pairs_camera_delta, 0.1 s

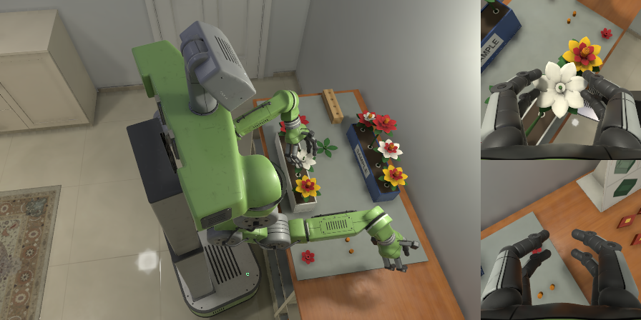R 548 342 1124, 56 62 55, -38 78 -50, 33, tips 18 -25 147, 18 25 147, -18 25 146, -18 -25 146. L 253 -10 1293, 36 80 48, -74 56 -37, 63, tips 18 41 147, 18 -37 147, -18 -44 147, -18 43 147. Base. Camera 1314, 2 -53 -85

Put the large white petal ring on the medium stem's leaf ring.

R: position x=+0 y=+0 z=+0 rotation rx=-0.1 ry=+0.0 rz=+0.0 grip=+15 thumb thumb_x=+0 thumb_y=-9 thumb_z=+0 index index_x=+0 index_y=+9 index_z=+0 middle middle_x=+0 middle_y=+9 middle_z=+0 ring ring_x=+0 ring_y=-9 ring_z=+0 | L: position x=+0 y=+0 z=+2 grip=+6 thumb thumb_x=+0 thumb_y=+3 thumb_z=+0 index index_x=+0 index_y=-5 index_z=+0 middle middle_x=+0 middle_y=+1 middle_z=+0 ring ring_x=+0 ring_y=-1 ring_z=+0 | base forward=+0 left=+0 turn_left=+0.0
